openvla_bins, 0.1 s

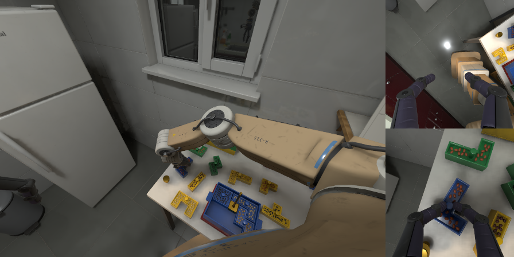R -54 190 733, 11 40 91, 96 20 -20, 9, tips 0 -13 145, 0 12 146. L -379 164 281, 0 73 68, 90 -30 32, 59, tips 0 38 146, 0 -38 146. Base. Head -26 43. Camera 1478, 0 -73 -68

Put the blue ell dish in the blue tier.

128 128 128 128 128 128 0 128 128 128 128 128 128 128 128 128 128 128 128 121 128 128 128 128 128 128 128 128 128 128 128
